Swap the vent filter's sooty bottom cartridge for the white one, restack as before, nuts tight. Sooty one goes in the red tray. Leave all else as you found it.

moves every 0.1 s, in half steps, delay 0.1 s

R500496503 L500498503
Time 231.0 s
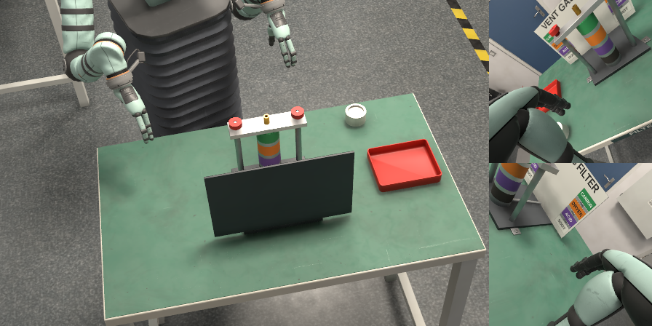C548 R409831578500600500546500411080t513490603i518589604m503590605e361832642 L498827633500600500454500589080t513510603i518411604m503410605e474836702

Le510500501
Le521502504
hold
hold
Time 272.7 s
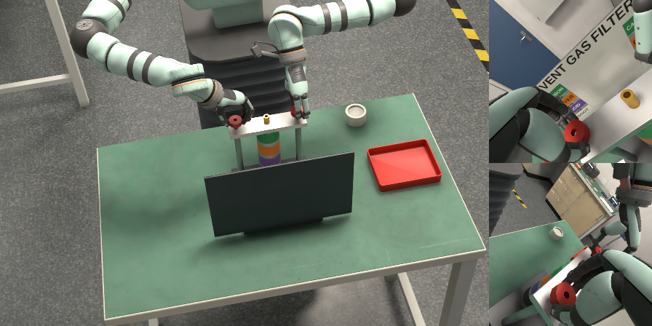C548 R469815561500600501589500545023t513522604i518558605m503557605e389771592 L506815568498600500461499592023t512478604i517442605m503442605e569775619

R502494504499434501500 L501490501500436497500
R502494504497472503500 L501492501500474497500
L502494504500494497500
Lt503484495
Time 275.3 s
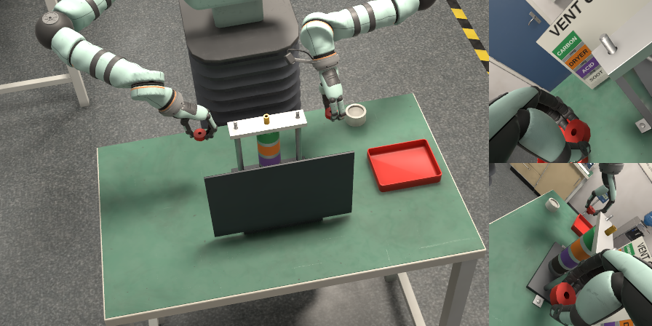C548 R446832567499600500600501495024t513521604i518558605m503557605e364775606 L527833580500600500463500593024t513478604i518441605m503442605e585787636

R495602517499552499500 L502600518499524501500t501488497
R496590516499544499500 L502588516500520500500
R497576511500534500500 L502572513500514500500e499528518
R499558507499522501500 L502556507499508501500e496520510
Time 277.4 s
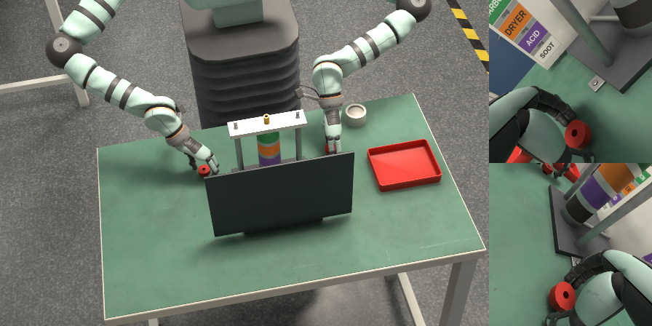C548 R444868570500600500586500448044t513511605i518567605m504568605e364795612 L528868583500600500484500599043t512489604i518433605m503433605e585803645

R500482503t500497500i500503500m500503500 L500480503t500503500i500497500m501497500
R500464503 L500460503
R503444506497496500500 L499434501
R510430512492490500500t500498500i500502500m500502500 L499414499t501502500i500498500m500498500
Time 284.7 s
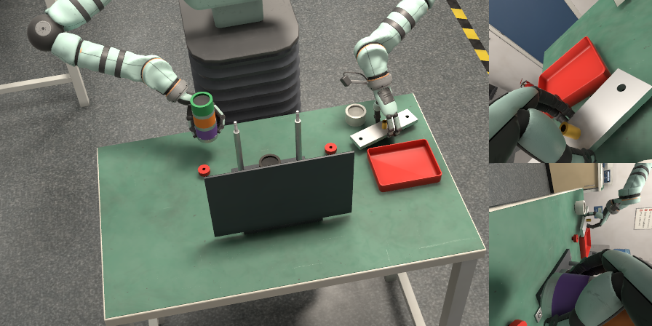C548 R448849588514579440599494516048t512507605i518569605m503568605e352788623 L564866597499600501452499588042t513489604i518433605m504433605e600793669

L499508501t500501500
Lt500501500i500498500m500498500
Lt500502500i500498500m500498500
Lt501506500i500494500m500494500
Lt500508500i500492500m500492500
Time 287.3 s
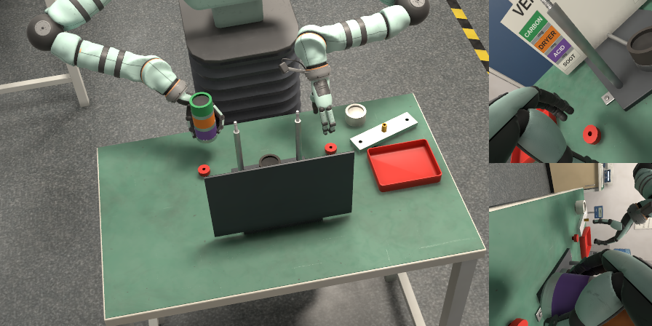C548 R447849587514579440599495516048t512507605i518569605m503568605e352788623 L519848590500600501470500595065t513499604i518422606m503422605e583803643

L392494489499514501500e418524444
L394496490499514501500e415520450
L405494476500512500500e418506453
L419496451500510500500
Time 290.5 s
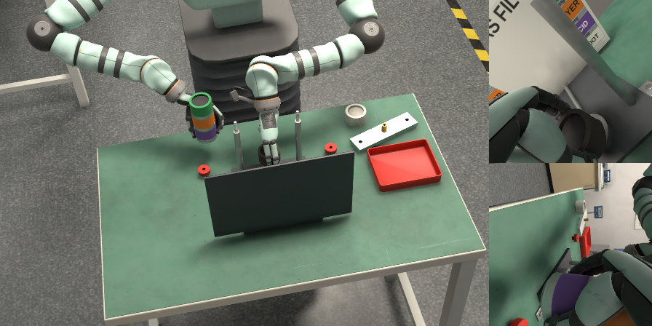C548 R447849587514579440599494516048t512507605i518569605m503568605e352788623 L487853571500600500484500599048t513492605i518431605m503431605e553807623

L527498588
L560498565
L587498536
L599498514e587470539
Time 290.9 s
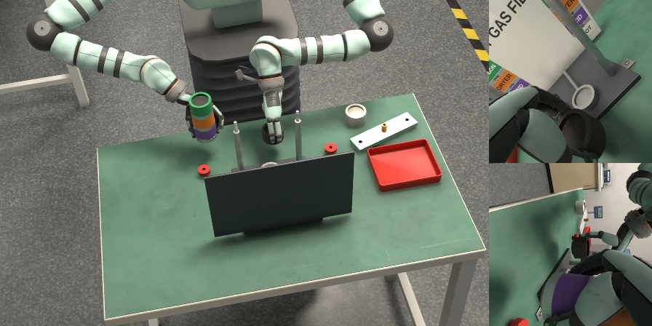C548 R447849587514579440599494516048t512507605i518569605m503568605e352788623 L493852588500600499484501599048t513492605i518431605m503431605e562811631

L602498500e585458539
L600498487e575456540
L598498477e568454539
L595498469e556454537
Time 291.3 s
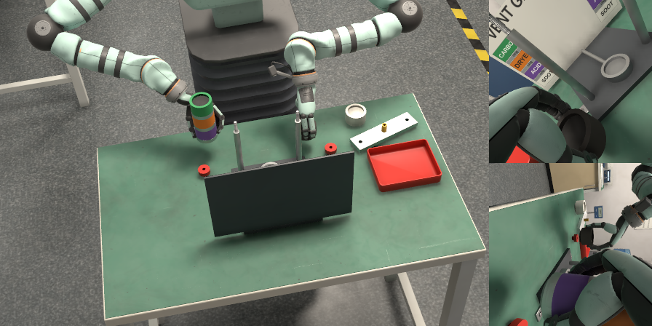C548 R447849587514579440599494516048t512507605i518569605m503568605e352788623 L514853589500600500484500599048t513492605i518431605m503431605e580804640

L594496465t500478497i500513499m501508499e546456533
L594494465
L594496465
L592496463
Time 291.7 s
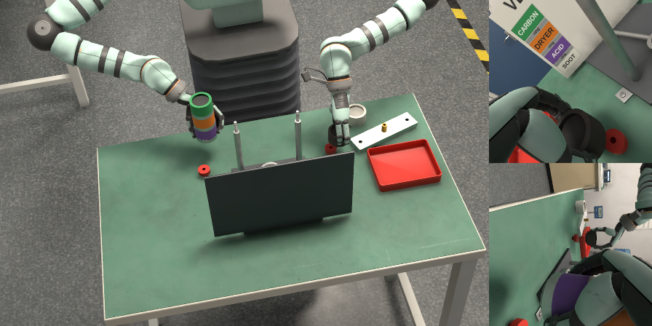C548 R447849587514579440599494516048t512507605i518569605m503568605e352788623 L535853581500600500484500599049t512492605i518430605m503430605e591794648

L592496463
L592496463
L590496464
L583496468
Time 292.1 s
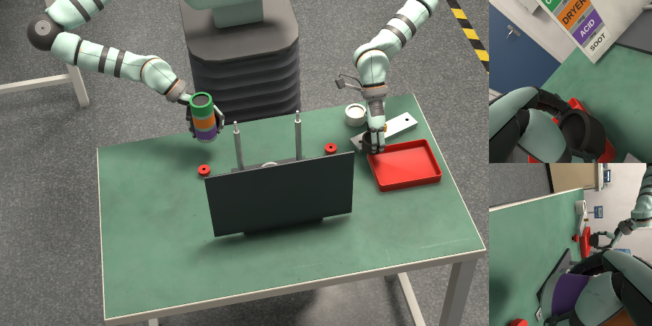C548 R447849587514579440599494516048t512507605i518569605m503568605e352788623 L556853573500600500484500599049t512492605i518430605m504430605e596787653

L573496472
L550496482
L528496491e500490494
L511496497
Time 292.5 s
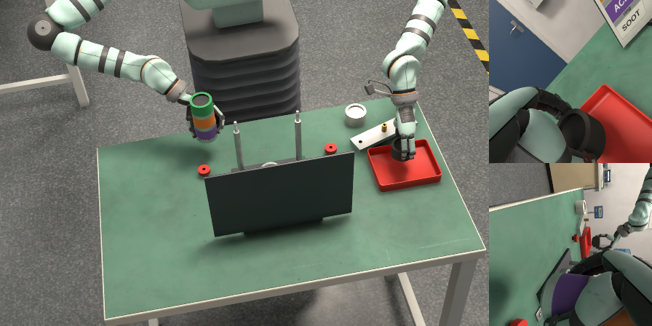C548 R448849587514579440599495516048t512507605i518569605m503568605e352788623 L571853567500600500484500599049t512492605i518430605m504430605e598784654

hold
Lt502478497
hold
hold
hold
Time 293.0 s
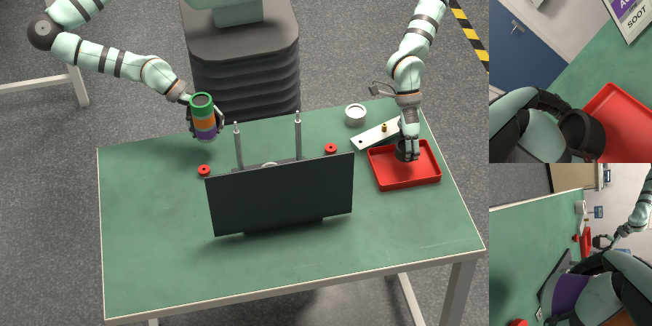C548 R447849587514579440599494516048t512507605i518569605m503568605e352788623 L573852566500600500484500599049t512492605i518430605m504430605e598783653

hold
L497496503
hold
Lt503478497
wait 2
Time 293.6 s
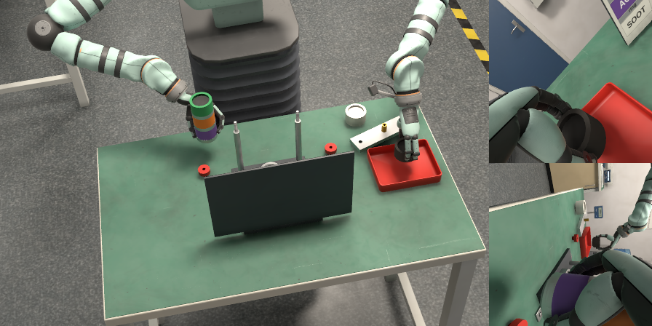C548 R448849587514579440599494516048t512507605i518569605m503568605e352788623 L573852566500600500484500599049t513492605i518430605m504430605e598783653

L497512503
L496526504
L499536504
L500542503t501483498i499510499m500506499
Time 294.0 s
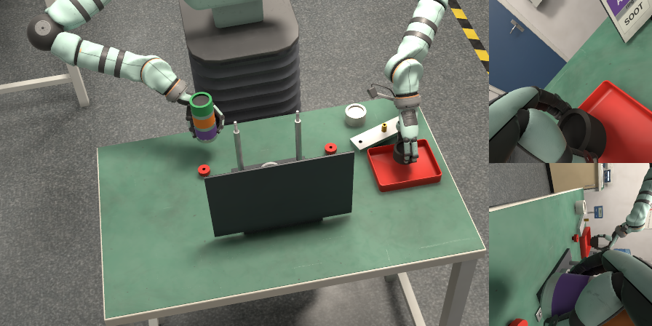C548 R447849587514579440599495516048t512507605i518569605m503568605e352788623 L572856566500600500484500599049t514492605i518430605m504430605e597785653

L500536503t500494500i499504500m500502500
L500524503t500501500i500499500m500499500
L499510501t500501500i500499500m500499500
Lt500501500i500498500m500498500
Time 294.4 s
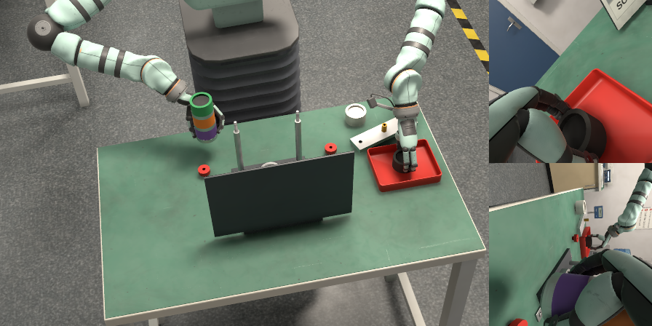C548 R448849587514579440599495516048t512507605i518569605m503568605e352788623 L572864566500600500484500599051t514493605i518429606m503430605e595790653

L500498503t500502500i500498500m500497500
L500498503t500505500i500494500m500494500
Lt500506500i500493500m500493500
Lt499505500
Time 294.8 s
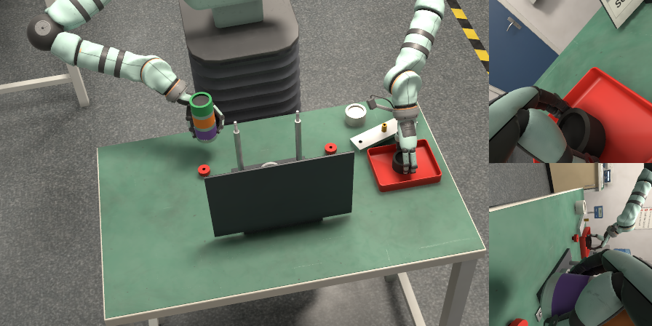C548 R447849587514579440599494516048t512507605i518569605m503568605e352788623 L572864566500600500484500599060t514497605i518425606m503425605e595791653

L500494503t499502500i500498500m500498500
L500480503
L499464501
L499450504
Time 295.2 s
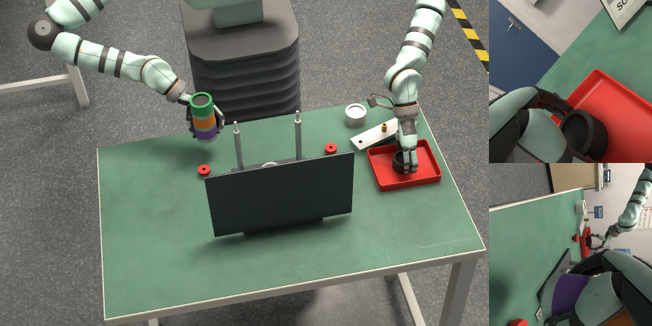C548 R448849587514579440599494516048t512507605i518569605m503568605e352788623 L572862566500600500484500599066t513501605i518421606m503421605e596790653

L493442513
L478458537
L466478562
L460492578
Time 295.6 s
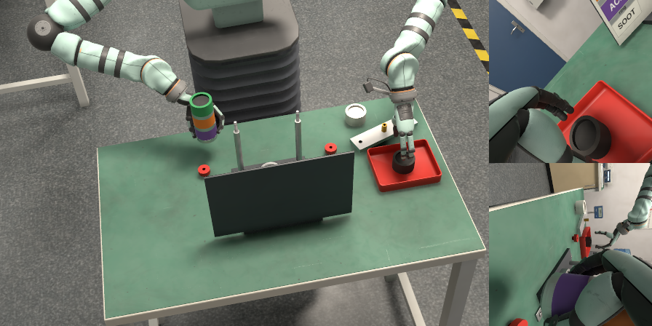C548 R447849587514579440599494516048t512507605i518569605m503568605e352788623 L569853572500600500484500599066t513500605i518421606m503421605e598784656

L454500583
L452504586e511498532
L450506588e509498531
L453506588
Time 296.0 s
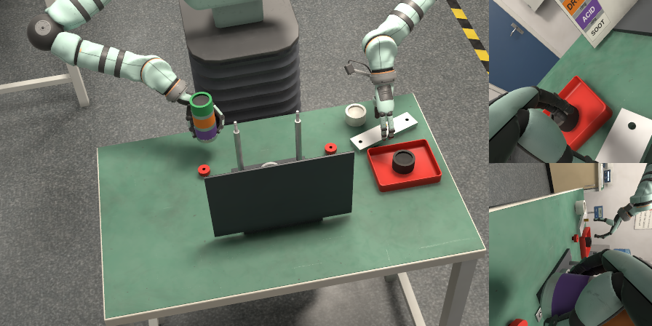C548 R448849587514579440599494516048t512507605i518569605m503568605e352788623 L559853590500600499484501599066t513500605i518421606m503421605e602783664

L453504585
L457502578
L465502566
L476502546
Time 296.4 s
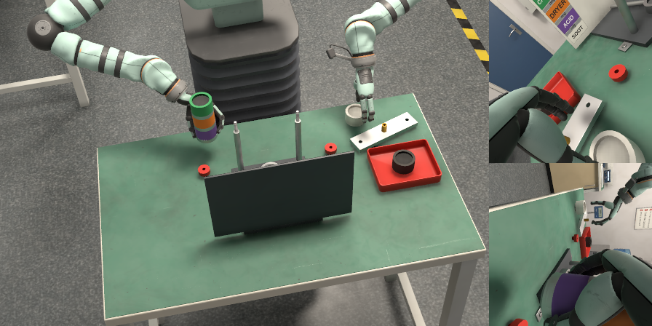C548 R447849587514579440599494516048t512507605i518569605m503568605e352788623 L549854607500600499484501599066t513500605i518421606m503421605e603785671

L485500527
hold
L499498504
hold
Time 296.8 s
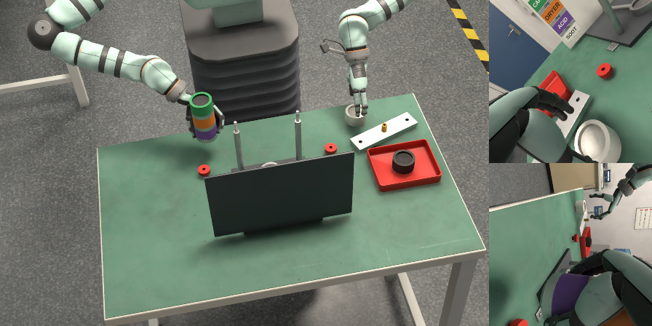C548 R447849587514579440599494516048t512507605i518569605m503568605e352788623 L547855612500600500484500599066t513500605i518421606m503421605e603787673

hold
L500510503t500501500i500499500
L499524504t500496500i499502500m500502500
L499534504t500499500i500501500
L499538501t500496500i500504500m500505500
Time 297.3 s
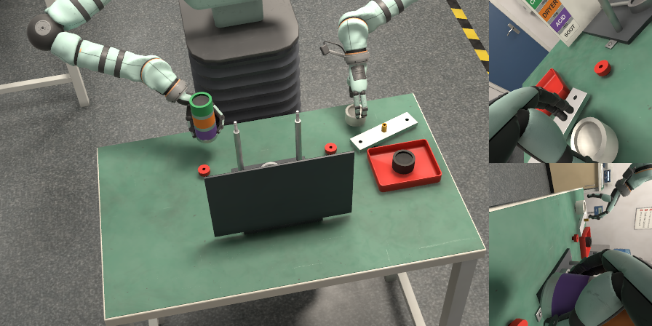C548 R447849587514579440599494516048t512507605i518569605m503568605e352788623 L547858612500600500484500599066t513500605i518421606m503422605e602789674

L500532503t500496500i500504500m500505500
L499520501i500504500m500505500
L500508503t500496500i500504500m500505500
L500502503t500496500i500504500m500505500
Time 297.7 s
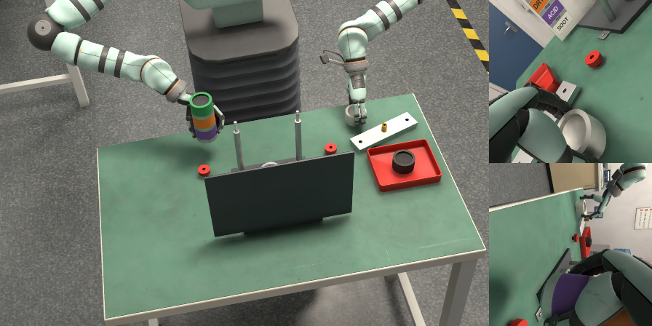C548 R448849587514579440599495516048t512507605i518569605m503568605e352788623 L546865612500600500484500599056t513496605i518426606m503427605e601794674

Li500504500m500505500
Lt500501500i500504500m500500499
L499494501t500499500i500500499m500501500
L499480501t500490500i500504500m500503500e504486493
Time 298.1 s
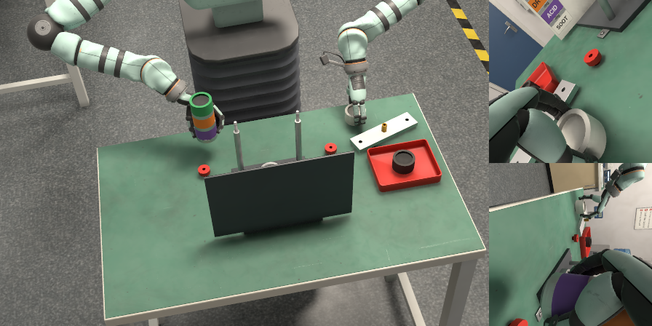C548 R447849587514579440599494516048t512507605i518569605m503568605e352788623 L546865612500600500484500599052t513495605i518430606m503430605e601794674

L499464501t501481498i500509499m500506499e507476493
L494450500t501478497i499513499m500508498e508472491
L483442495
Rt502523497m501492500 L454456484t501479497i499515498m500510498
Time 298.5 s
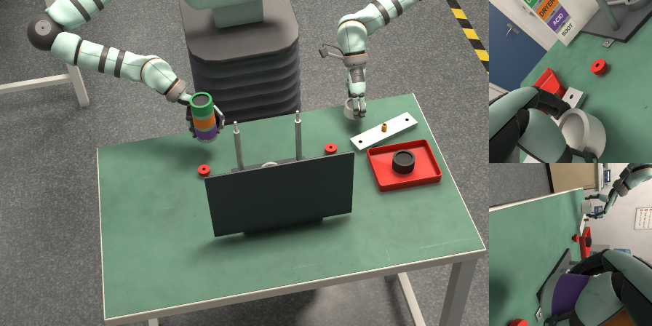C548 R448849587514579440599495516048t512507605i518569605m503568605e352788623 L545857612500600500484500599049t513492605i518430605m503431605e602790673

L426478474
L410492467
L404496465e435570420
L401496465e427562420
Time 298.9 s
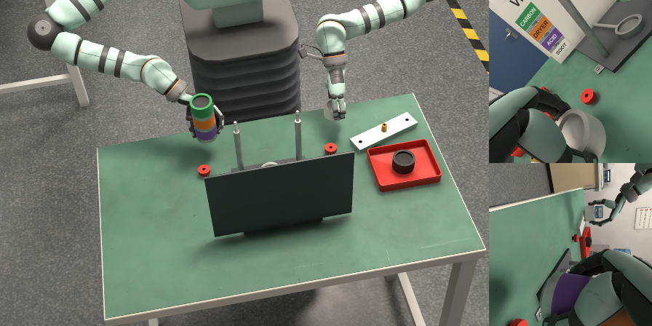C548 R448849587514579440599495516048t514507605i518569605m504568606e352788623 L529853605500600500484500599048t513492605i517430605m503431605e595799661

L403496466e419556426
L403496466e415548433
L403496466e411538437
L406496466e409528445
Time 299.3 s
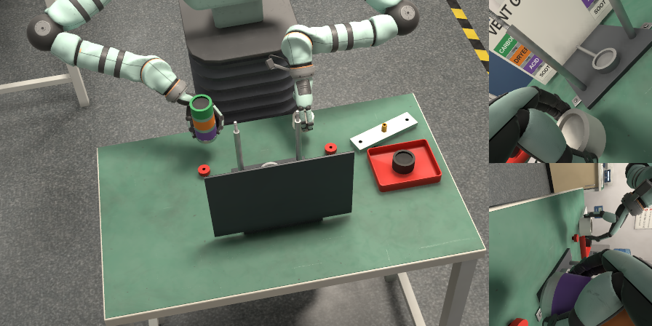C548 R447849587514579440599495516048t514507605i518569605m504568606e352788623 L508853596500600500484500599048t513492605i517430605m503431605e578812644

Rt499524497m500492498 L407496464e411520449
L417498454e418506453
L433500442496500502500t499479497i500514499e431494457
L464502430493500502500e457482464
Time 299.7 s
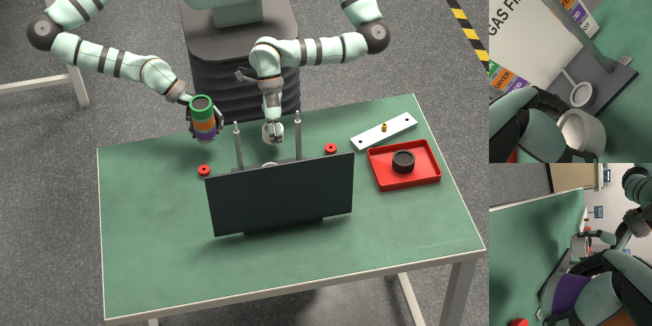C548 R447849587514579440599494516048t513507605i518569605m504568606e352788623 L488854586501600500484500599048t513492605i517430605m503431605e558816632

L494504422492500500500e481476471
L509504429492500500500e491476478
L512504440e494480483
L511504456e497486489
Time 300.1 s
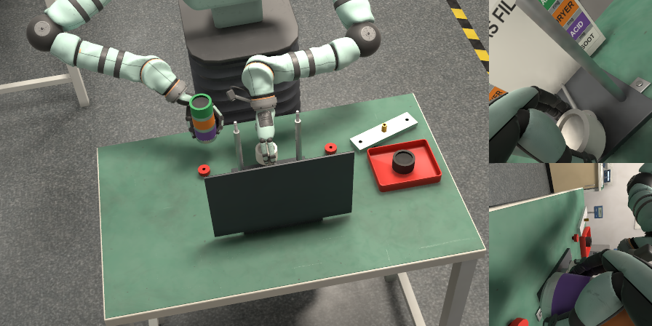C548 R447849587514579440599494516048t513507605i518569605m504568606e352788623 L486855570501600496484504599048t512492605i518431605m503431605e551812625

L509504473497500500500e498492493
L508500488t502478497m501509498
hold
hold
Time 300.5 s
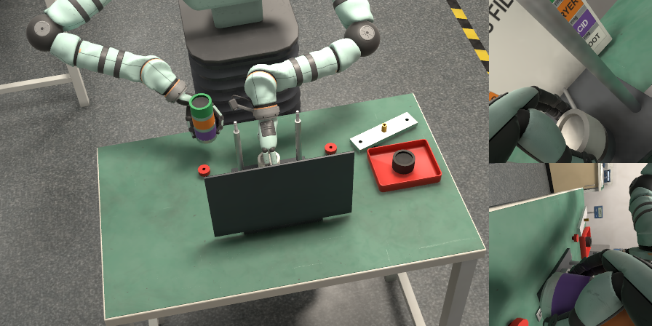C548 R447849587514579440599494516048t513507605i518569605m504568606e352788623 L487856565502600495484505599048t512492605i518431605m503431605e550810624

hold
hold
hold
hold
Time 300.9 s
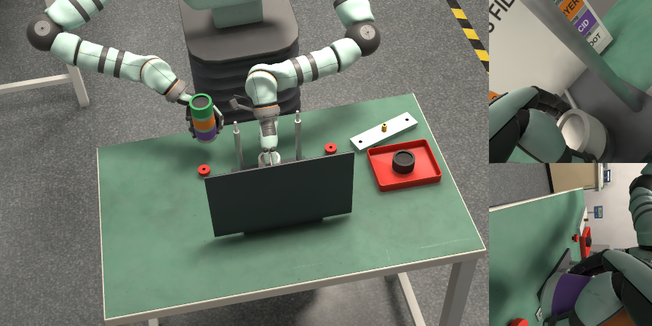C548 R447849587514579440599494516048t513507605i518569605m504568606e352788623 L487856565501600495484506599048t512492605i518431605m503431605e550810624

hold
L503496503
hold
hold
Lt503478497
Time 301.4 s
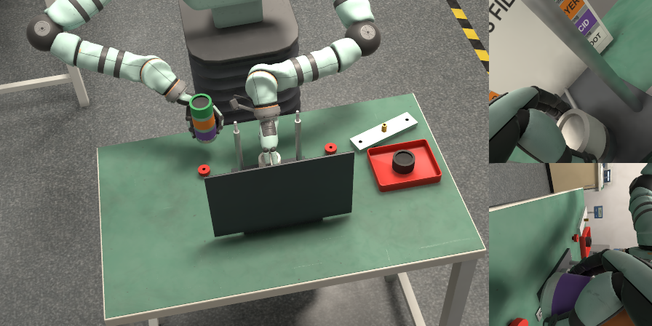C548 R447849587514579440599494516048t513507605i518569605m504568606e352788623 L487856565501600495484506599048t512492605i518431605m503431605e551810624

L501498501
L503502500
L503502500
L503502503
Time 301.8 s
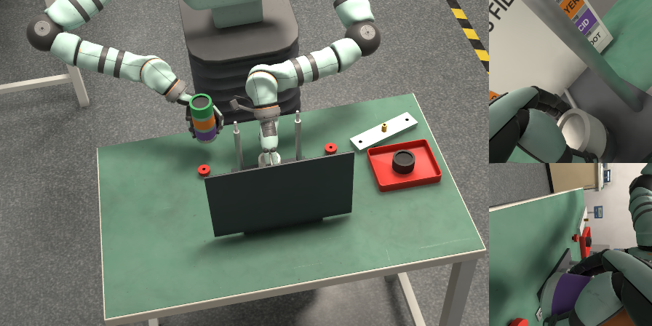C548 R447849587514579440599494516048t513507605i518569605m504568606e352788623 L487857565501600495484506599048t514493605i518431606m503431605e551810624

L503502503
L503500506
L503500506
L503500503503500500500
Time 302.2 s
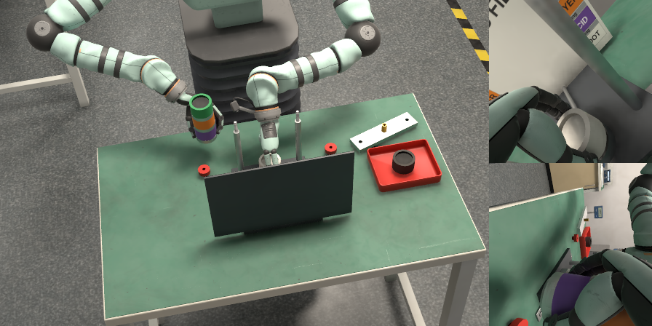C548 R447849587514579440599494516048t513507605i518569605m504568606e352788623 L488858565501600495484505599048t514493605i518431606m503432605e551810624

L500502500506500500500
Rt499523496 L499502499507500498500
L501502499506504497500
L503504500504512498500
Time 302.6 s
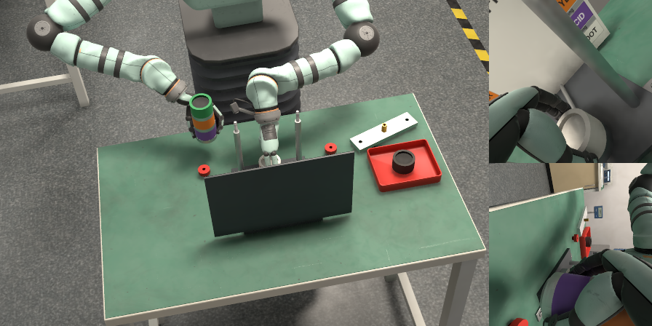C548 R447849587514579440599494516048t513507605i518569605m504568606e352788623 L487859565502600498484502599048t514493605i518431606m503432605e550810624

L501504501503528500500
L501502501500548500500
L502502504500560500500t499478497e542468496
L502502504500564500500
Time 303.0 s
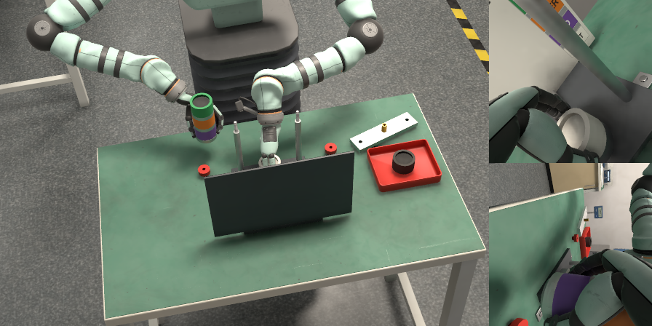C548 R447849587514579440599494516048t512507604i518569605m504568606e352788623 L488860564503600500505500600048t516493605i518431606m503432605e553807623

L500502503499552501500t495478497
L501500501499526501500
hold
hold
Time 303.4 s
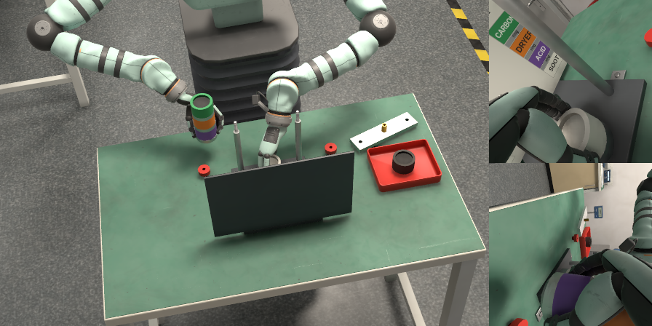C548 R447849587514579440599494516048t512507604i518569605m504568606e352788623 L487860564503600498538500592048t515493605i518431606m503432605e559802622

Lt498483498i499510499m501506499
L502500504t500494500i500503500m500502500
Lt501500500i500499500m500499500
L503498503t501501500i500499500m500499500
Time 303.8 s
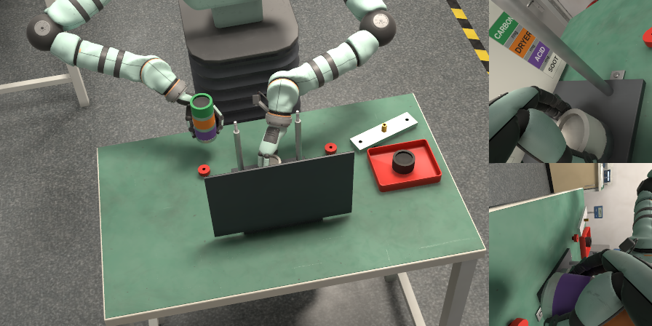C548 R447849587514579440599494516048t512507604i518569605m504568606e352788623 L487860564503600498538500592049t513493605i518430606m503431605e559801622

Lt501502500i500498500m500499500
L502494504t501502500i500498500m500498500
L502488504t500505500i500494500m500493500
Rt501523497m500491497 L502480504t499507500i500492500m500489500
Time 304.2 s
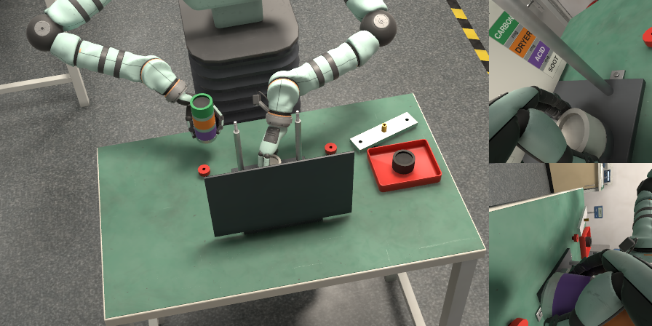C548 R447849587514579440599494516048t512507604i518569605m504568606e352788623 L488859564503600498539500592054t514495605i518428606m503429605e560801622

L502474504t499505500m501492500
L500466506
L499460516501492501500i499499500
L498460528501482501500
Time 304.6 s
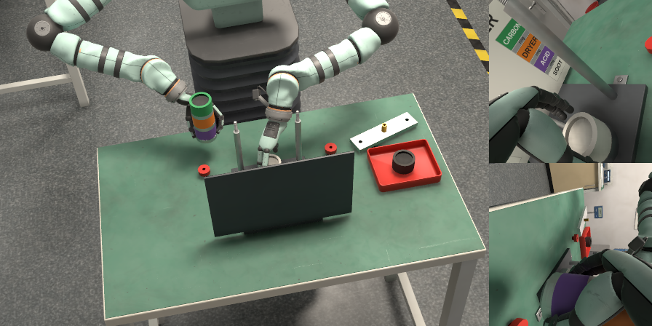C548 R447849587514579440599494516048t513507604i518568605m504568605e352788623 L488854565502600498539501592069t513502605i518420606m503420605e561799622

L497476541501474501500
L496490551500468500500
R510496504 L494496555499464501500
R520496502 L493498557500464503500e483524506
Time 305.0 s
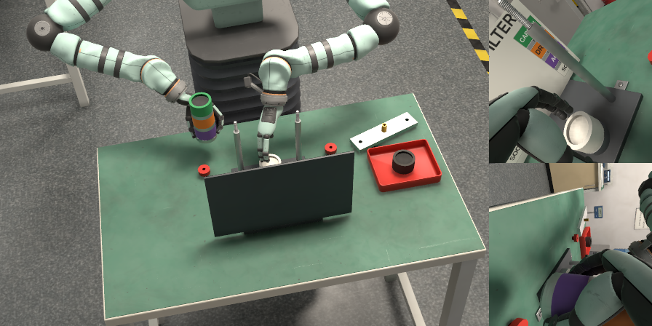C548 R447849587514579440599494516048t513507604i518568605m504568605e352788623 L487849573502600499521500598069t513502605i517420606m504420605e561801623

R533496500 L500500555501464501500
R545496502 L514500552501464501500t500497500i500501500m500503500
R554494501 L539502546501466501500t500495500i500504500m500505500
R559494501 L566504538500470500500m500505500
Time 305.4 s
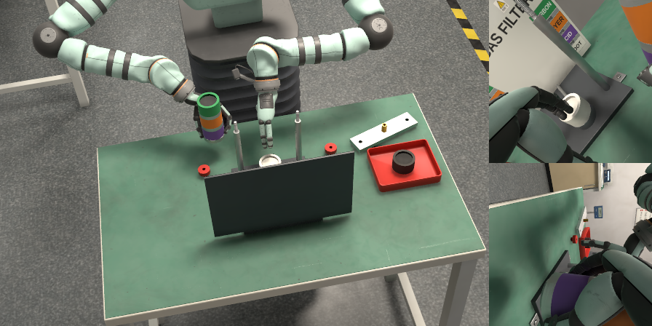C548 R454849587514579440599494516048t513507604i518568605m504568605e357793619 L487850584500600500493500600068t513501605i517420606m504420605e559807625

R564494502 L587506527500478500500t499496500i500503500m500504500
R562494504 L602508517500484500500t499498500i501500500m500501500e579484544
R561496503 L606510513500488500500t500492500i500504500m500503500e582472547
R561496500 L606508513501488499500t500499500i500499500m499500500e578470552
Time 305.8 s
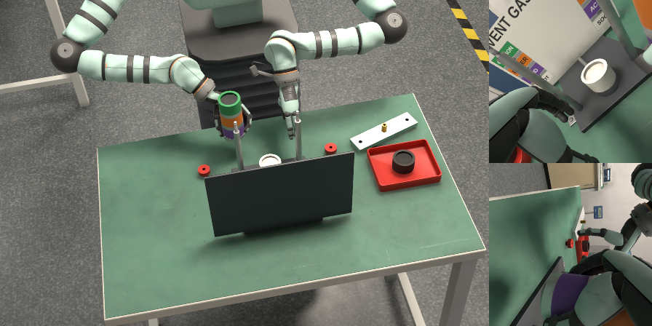C548 R467849587514579440599495516048t513507604i518568605m504568605e367800613 L504851590499600499476501597059t513496605i518424606m504425605e571808634

R559494495 L605508511501488499500t500492500i500504500m500503500e572468555
R556494490 L602508511500488500500t500503500i500501500m500499500e567464558
R548494479 L602508511500488500500
R536496468 L605508511501486499500m500499500
